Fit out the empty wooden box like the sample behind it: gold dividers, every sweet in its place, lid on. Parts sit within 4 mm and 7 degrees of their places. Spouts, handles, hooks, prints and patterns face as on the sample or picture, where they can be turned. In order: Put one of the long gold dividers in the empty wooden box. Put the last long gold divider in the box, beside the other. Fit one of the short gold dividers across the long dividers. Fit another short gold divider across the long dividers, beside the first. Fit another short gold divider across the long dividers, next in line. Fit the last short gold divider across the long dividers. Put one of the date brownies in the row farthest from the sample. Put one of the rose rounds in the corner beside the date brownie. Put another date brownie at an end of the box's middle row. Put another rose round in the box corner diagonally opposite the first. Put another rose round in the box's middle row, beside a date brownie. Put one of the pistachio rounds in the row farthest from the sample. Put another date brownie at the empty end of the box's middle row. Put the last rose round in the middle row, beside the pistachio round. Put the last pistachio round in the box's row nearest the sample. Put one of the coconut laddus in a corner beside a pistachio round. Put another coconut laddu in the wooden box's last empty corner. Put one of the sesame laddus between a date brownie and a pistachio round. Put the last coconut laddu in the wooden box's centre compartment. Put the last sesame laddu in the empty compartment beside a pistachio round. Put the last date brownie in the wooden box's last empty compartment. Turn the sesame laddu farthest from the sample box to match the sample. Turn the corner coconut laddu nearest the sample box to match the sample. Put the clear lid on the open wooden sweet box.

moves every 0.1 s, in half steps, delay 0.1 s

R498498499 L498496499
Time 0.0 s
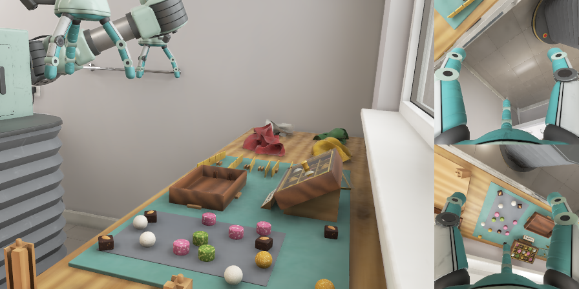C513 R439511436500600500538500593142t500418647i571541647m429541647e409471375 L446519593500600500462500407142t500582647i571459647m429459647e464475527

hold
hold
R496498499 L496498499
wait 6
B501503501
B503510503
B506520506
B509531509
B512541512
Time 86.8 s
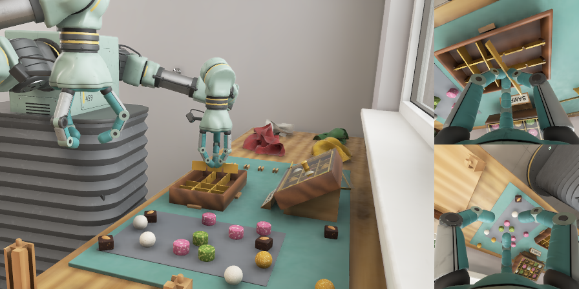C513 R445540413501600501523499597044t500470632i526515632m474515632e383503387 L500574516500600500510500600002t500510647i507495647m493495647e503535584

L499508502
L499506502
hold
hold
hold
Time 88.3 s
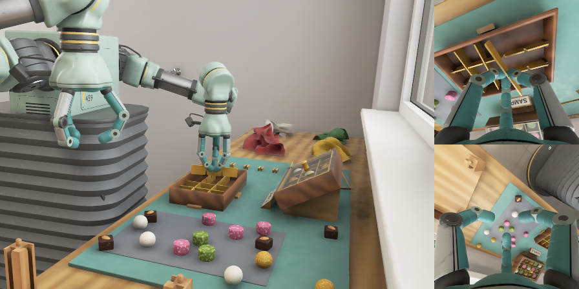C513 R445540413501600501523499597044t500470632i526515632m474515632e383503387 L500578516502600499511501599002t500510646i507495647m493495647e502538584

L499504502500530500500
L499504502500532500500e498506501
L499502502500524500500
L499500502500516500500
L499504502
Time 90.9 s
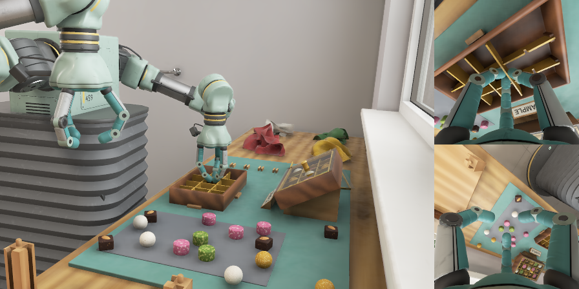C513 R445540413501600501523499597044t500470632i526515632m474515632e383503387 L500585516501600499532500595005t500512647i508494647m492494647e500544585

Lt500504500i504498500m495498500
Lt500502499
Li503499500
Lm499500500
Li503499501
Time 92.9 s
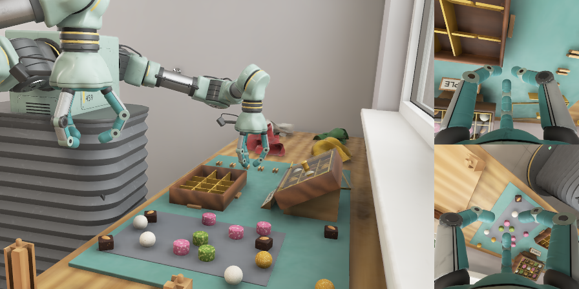C513 R445540413501600501523499597044t500470632i526515632m474515632e383503387 L531578539501600500456501590020t500518646i516491647m484491647e501535602

L602496576500426500500e501486512
L602496576500426500500
L602498576500428500500
L594498572500432500500
L584498565501438498500
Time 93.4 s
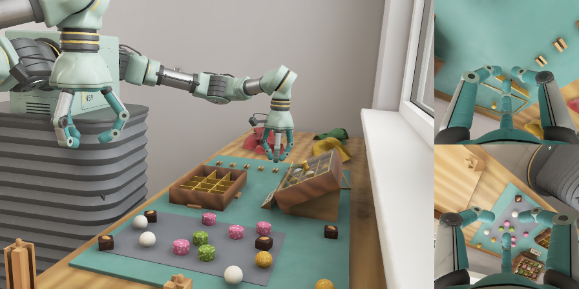C513 R445540413501600501523499597044t500470632i526515632m474515632e383503387 L553578556499600500415500553020t500518646i516491647m484491647e502531603

L565498552501450498500
L549500538501464498500
L530508523499478498500
L515518514
L504520507500496500500
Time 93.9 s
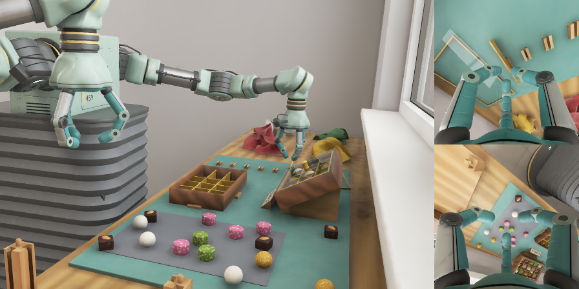C513 R445540413501600501523499597044t500470632i526515632m474515632e383503387 L564580564500600500404500529020t500518646i516491647m484491647e503529600

L499516502
hold
hold
hold
hold
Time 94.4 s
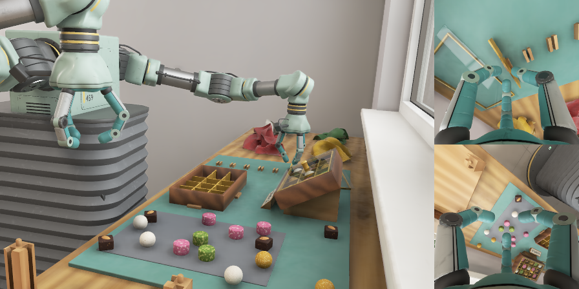C513 R445540413501600501523499597044t500470632i526515632m474515632e383503387 L564582564500600500404500529020t500518646i516491647m484491647e503530599

hold
L497504503
L497508503
L497516503499498498500
L499518502
L497518503
L499516502
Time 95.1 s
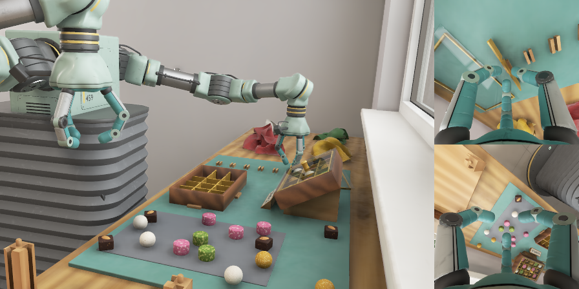C513 R445540413501600501523499597044t500470632i526515632m474515632e383503387 L564585564501600500404500528020t500518646i516491647m484491647e502532599

L497512503
L499510502t500496500i496502500m504502500
Li495502500
Lt500496500m505503500
L496498501t500496500i495502500m505503500
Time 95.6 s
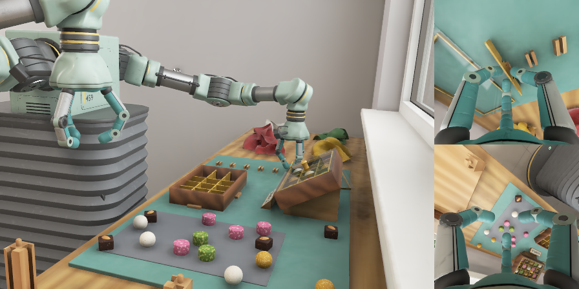C513 R445540413501600501523499597044t500470632i526515632m474515632e383503387 L564588564501600500404501528014t500515646i513493647m487493647e502533599

Lt500496500i495503500m505503500
Lt500496500m505503500
Lt500495500i495503499m505503499
Lt500501500i495503499m501501499
Lt500498499i496502498m504503498
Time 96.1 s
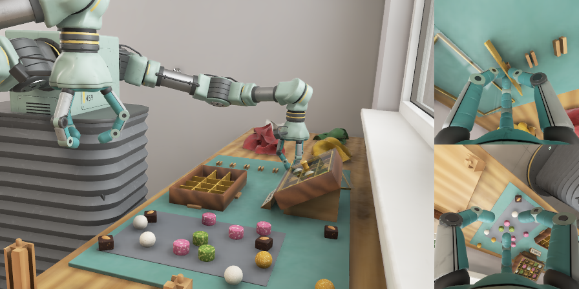C513 R445540413501600501523499597044t500470632i526515632m474515632e383503387 L564588564501600500404501528004t500511647i508495647m492495648e502533599

Lt500495497i493505496m508505495
L499496502i494504496
L499486502t500494497
L497470503
L497446503
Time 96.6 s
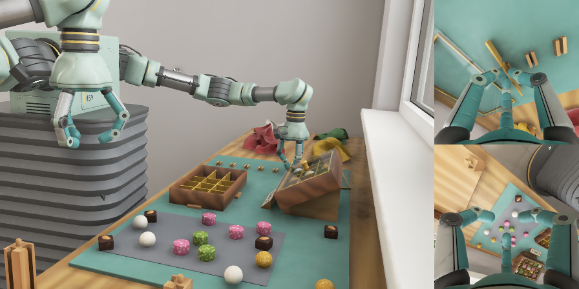C513 R445540413501600501523499597044t500470632i526515632m474515632e383503387 L564587564501600500404500528002t500511647i507496647m493496647e502532599

L496428501
L496432501498502501500
L491448498498504501500
L477470492500514500500
L461484480500524500500
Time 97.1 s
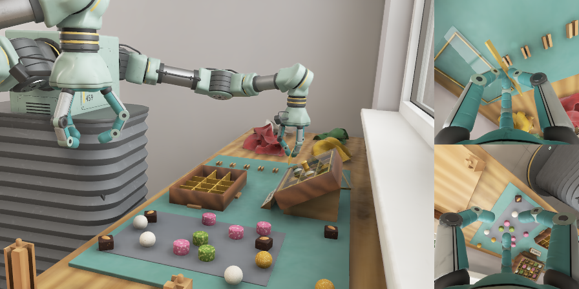C513 R445540413501600501523499597044t500470632i526515632m474515632e383503387 L563575563501600500404501529002t500511647i507496647m493496647e503526601

L438494466500540500500
L417498453501552502500
L403498445501562502500
L393498440501568502500e492526509
L390500439500572500500e494524502
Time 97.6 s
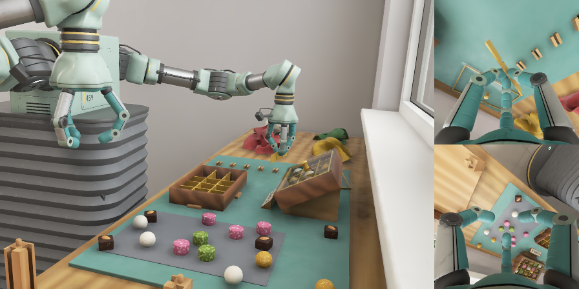C513 R445540413501600501523499597044t500470632i526515632m474515632e383503387 L548574554501600500420500560002t500511647i507496647m493496647e502529606

L390498439498572501500e498520492
L390498439499572502500e500514485
L388498439501572502500e503514474
L390498437501570502500
L392498438500570500500
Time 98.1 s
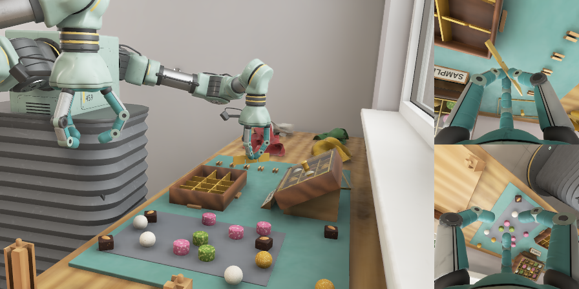C513 R445540413501600501523499597044t500470632i526515632m474515632e383503387 L524574540501600500463500593002t500511647i507496647m493496647e501533603

L403498445501562502500
L416496454499554502500
L438496466501540502500
L456496478498530501500e500512473
L476498488
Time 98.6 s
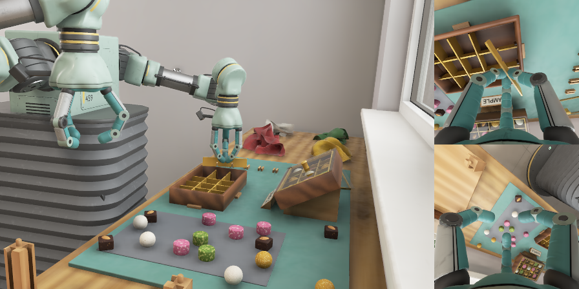C513 R445540413501600501523499597044t500470632i526515632m474515632e383503387 L506574528500600500504500600002t500511647i507496647m493496647e503533596

L486500496498508501500
L496504499
L498508501
L499510502
L499506502
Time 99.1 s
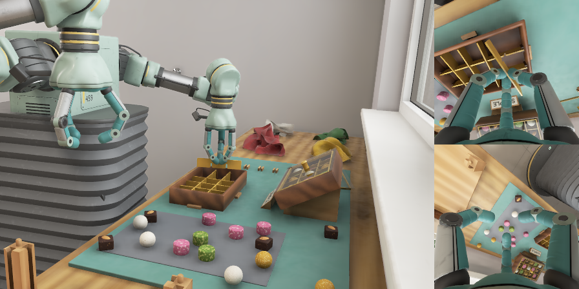C513 R445540413501600501523499597044t500470632i526515632m474515632e383503387 L504575527500600499510501599002t500511647i507496647m493496647e502536595

hold
hold
L499498502
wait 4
L499500502506498498500
L498502501509498495500
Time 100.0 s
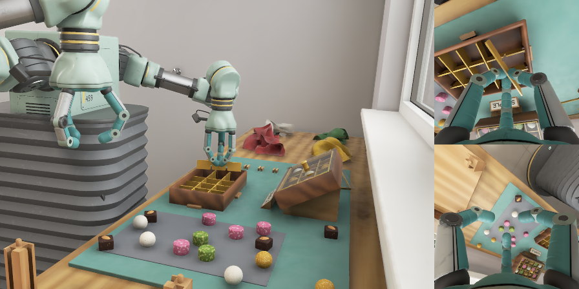C513 R445540413501600501523499597044t500470632i526515632m474515632e383503387 L504576527500600500510500600002t500511647i507496647m493496647e502536595

L500504500
L498508501504502499500
L498508501500512500500
L497508503500522500500i495504497m506505497
L497504503500530500500
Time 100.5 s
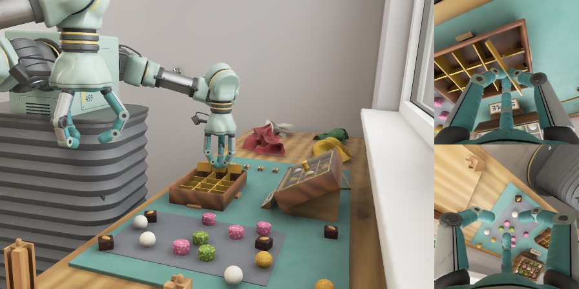C513 R445540413501600501523499597044t500470632i526515632m474515632e383503387 L504578527501600503515496599002t500511647i507496647m493496647e502536593

L497502503500532500500e498506499
L496500501500524500500
L498502501500516500500
L499506502
L499510502
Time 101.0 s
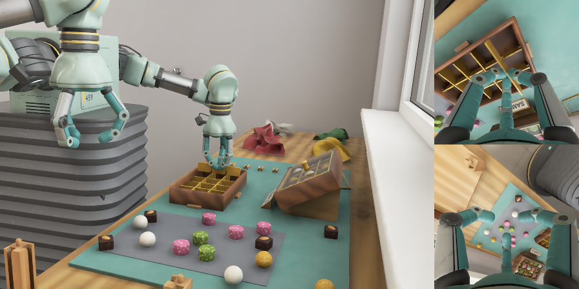C513 R445540413501600501523499597044t500470632i526515632m474515632e383503387 L504579527502600503531496595002t500511647i507496647m493496647e502537593

L499512502
L499514502
L499514502
L499512502
L499510502
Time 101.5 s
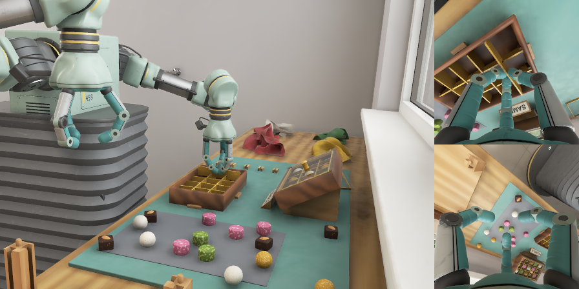C513 R445540413501600501523499597044t500470632i526515632m474515632e383503387 L504583527502600503531496595002t500511647i507496647m493496647e501540593

L499510502
hold
hold
hold
hold
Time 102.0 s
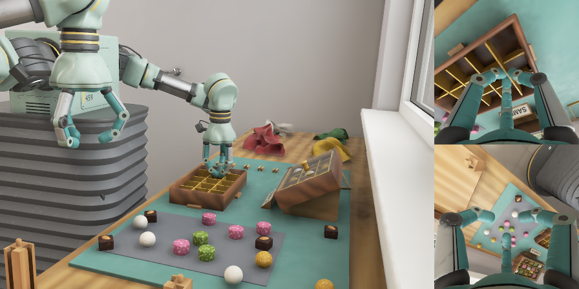C513 R445540413501600501523499597044t500470632i526515632m474515632e383503387 L504584527502600503531496595002t500511647i507496647m493496647e500542593

hold
R500500506500496500500t500498500i502501500m498501500 L498500501
R499510511500492500500 L498504501t500496498i497503498m505504497
R501532518498486501500t500499500 Lt500499499i499501499m502501499
R503558524498478501500 Lt500501500i501500500m499500500
R506584534500468500500 L499496502t500502500i502499500m498499500
R508600541500460500500 L499492502t500503500i503498500m497498500
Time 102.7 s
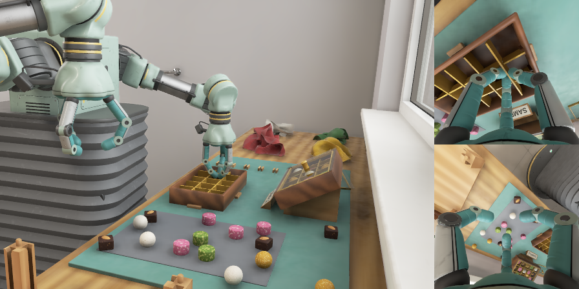C513 R446545415500600500516500599048t500468632i528516632m472516632e384504387 L504585527502600503531496595004t500512647i508496647m493496647e500542593

R508608550500454500500 L499484502t500504500i504498500m496498500
R509606552500452500500 L497478503i505497500m495497500
R508598548499456498500 L498472513t500501500
R508590541499462498500e537512499 L498464528t500499500
R505578532499470498500e534510501 L497442555
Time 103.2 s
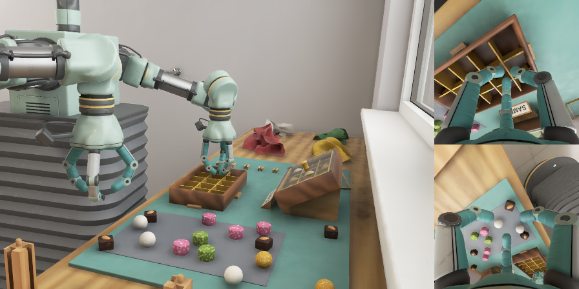C513 R448570425500600500480500598048t500468632i528516632m472516632e390509387 L504582528502600503531496595015t500516647i513493647m487493647e501538595

R503566524500478500500 L495418581498500501500
R500552515500486500500 L495400610
R501540510 L494390627
R499528504 L495384637499500502500
R499516502e506508500 L493384640499500502500e451390638
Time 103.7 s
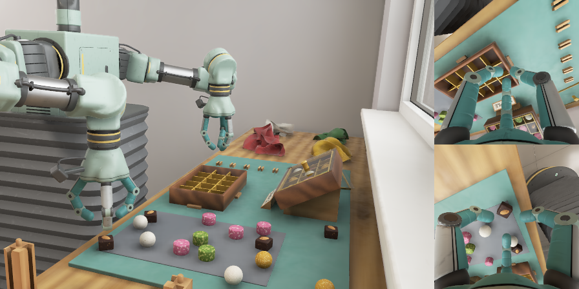C513 R449583429500600500467500594048t500468632i528516632m472516632e395511387 L503563548502600502531497595015t500515647i514492647m487492647e499519617

R498506501e504502501 L494388642499500502500e435396632
L494396642499500502500e420406630
L493422640499500502500e412440620
R499498502 L494448635e408464611
L496474620e418488589
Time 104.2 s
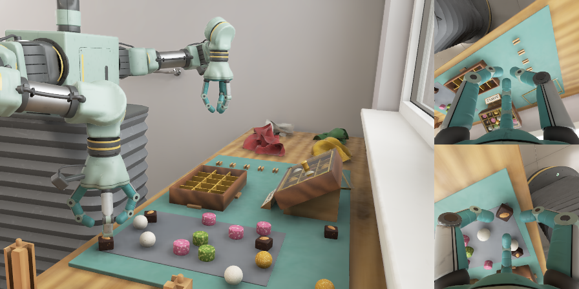C513 R449585429500600500467500594048t500468632i528516632m472516632e395511387 L501542578501600501531499595015t500515647i514492647m487492647e482501646

L496490601498500501500e429502569
L498496571
L498498549
hold
L497498509
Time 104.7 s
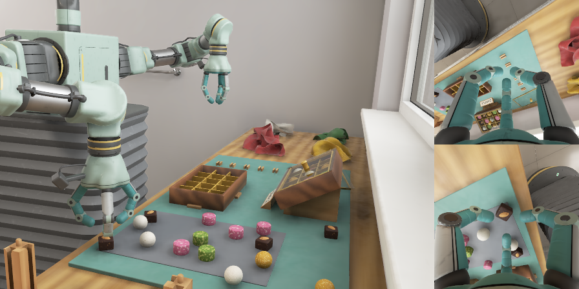C513 R449585429500600500467500594048t500468632i528516632m472516632e395511387 L500540596501600499531501595015t500515647i514492647m487492647e470502656

hold
L498498501
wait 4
R498498499 L498498499
hold
hold
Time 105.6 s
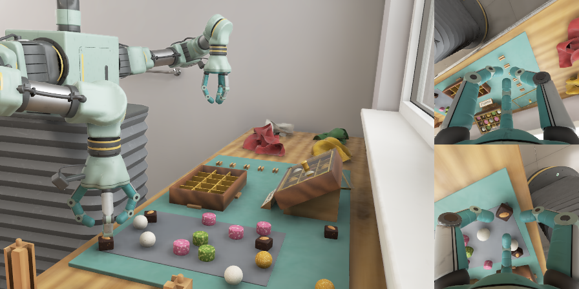C513 R449585429500600500467500594048t500468632i528516632m472516632e395511387 L500540597501600500531500595015t500515647i514492647m487492647e470502656

hold
R499502498
R499508498
R498514499
R498516499
R498514501
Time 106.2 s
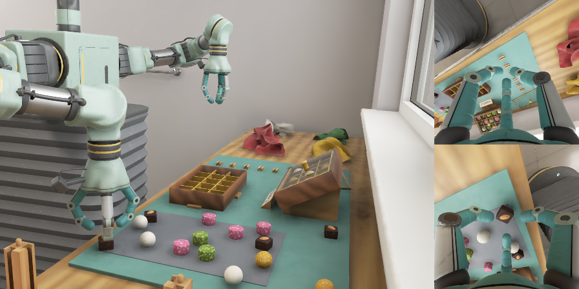C513 R449588429500600500467500594048t500468632i528516632m472516632e395512387 L500540597500600500531500595015t500515647i514492647m487492647e470502656

R498512501
R498512501
R498510501t500503500i496498500m504498500
Rt500504500
Ri496498500m504498500
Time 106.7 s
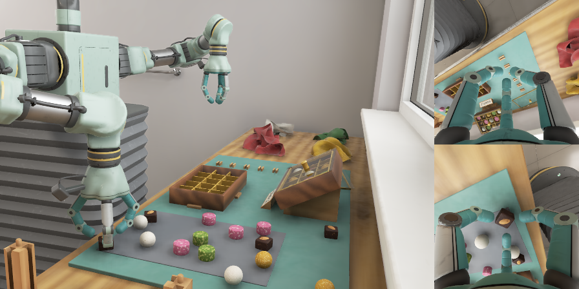C513 R449590429500600500467500594043t500471633i525515632m475515632e395513387 L500540597501600500531500595015t500515647i514492647m487492647e470502656

Rt500505500i496498500m504498500
Rt500506500i496498500m504498500
Ri496498500m504498500
Rt500503500i496497500m504497500
Rt500502500i496497500m504497500
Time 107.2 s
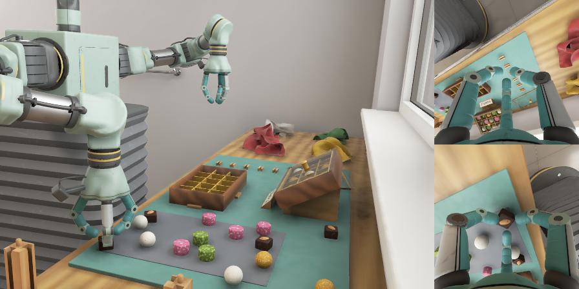C513 R449590429500600500467500594030t500477633i520512632m480512632e395513387 L500540597501600500531500595015t500515647i514492647m487492647e470502656

Rt500503500i496497500m504497500
Rt500498500i499500500m501500500
Rt500501499i497498498m503498498
Rt500502498i496498497m504498497
R501498502t500503498i495497497m505497497
R503488510502492499500
R508472521502480499500
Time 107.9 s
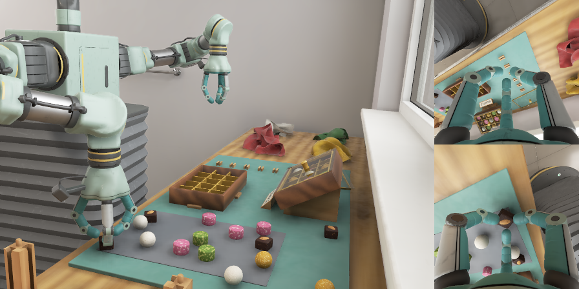C513 R449590429500600500466500594027t500477632i519510633m482510632e396513387 L500540597500600500531500595015t500515647i514492647m487492647e470502656

R519448542499460498500
R529432562499442498500
R538438580500424500500e598462515
R544454591500414500500e618462526
R545474597500410500500e630470537
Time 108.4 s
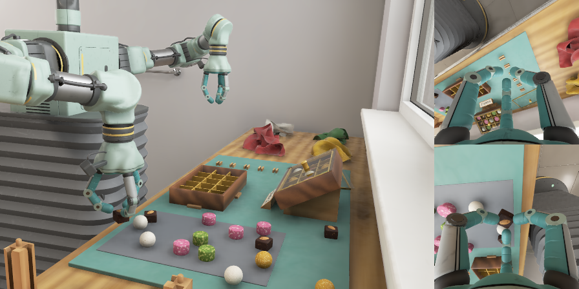C513 R456579443500600500429500570027t500477632i518510633m482510632e411507390 L500540597501600500531500595015t500515647i514492647m487492647e470502656

R545488597500408500500e627476542
R545496597500408500500e628478554
R545498595500408500500
R543498596500408500500
R545498597502408499500
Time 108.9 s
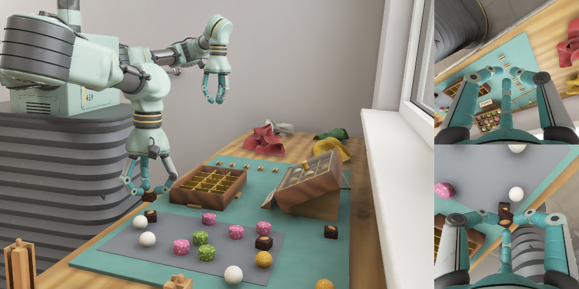C513 R466578464500600500400500508027t500477632i518510633m482510632e439501402 L500540597500600500531500595015t500515647i514492647m487492647e470502656

R545498597502408499500
R545498597502408499500
R545498595500408500500
R545498595500408500500
R545498595502410499500
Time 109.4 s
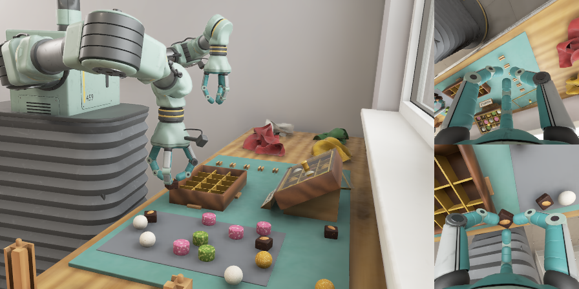C513 R476578486500600500419499442027t500477632i518510633m482510632e459498421 L500540597500600500531500595015t500515647i514492647m487492647e470502656

R544498591502412499500
R538496580502420499500
R532496568501432498500 L497496497
R520498546502454499500
R510504528502472499500
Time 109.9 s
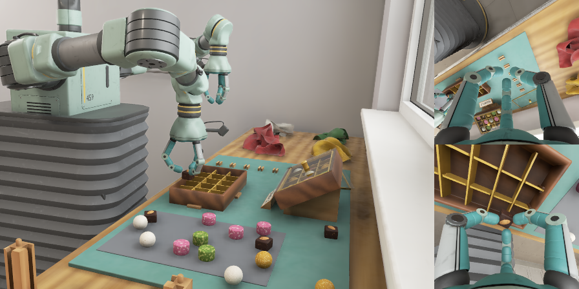C513 R484578503500600500463500407027t500477632i518510633m482510632e470495438 L501540597500600500531500595015t500515647i514492647m487492647e470502656

R503514512
R501524502
R498526499
R498524499499500498500
R498516499
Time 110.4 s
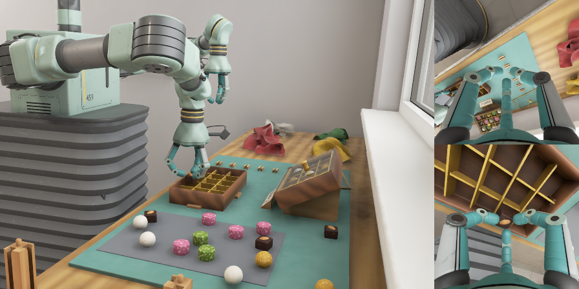C513 R485582504500600500468500405027t500477632i518510633m482510632e471498440 L501540597501600500531500595015t500515647i514492647m487492647e470502656

R498508499
hold
R498500499
hold
hold
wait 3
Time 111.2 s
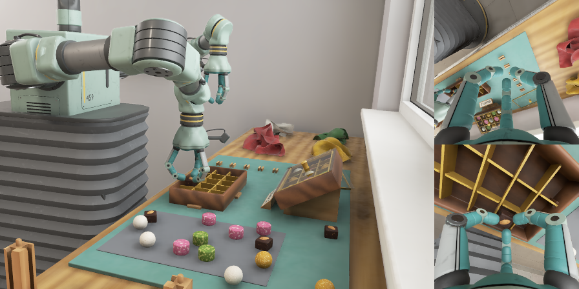C513 R485584504500600500468500405027t500477632i518510633m482510632e472499440 L500540597500600500531500595015t500515647i514492647m487492647e470502656

hold
R495498497
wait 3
R498498501500498500500
R499498502500496500500
R499500502
Rt500502499i497498498m503498498
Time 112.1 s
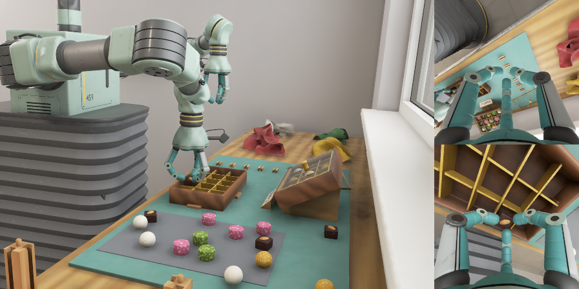C513 R484584505500600500469500405027t500477632i518510633m482510632e472499440 L500540597500600500531500595015t500515647i514492647m487492647e470502656

Rt500501500i499499500m501499500
Rt500499500i501500500m499500500
Rt500498500i502501500m498501500
Rt500496500i503502500m497502500
R498498499t500495500i505504500m494504500
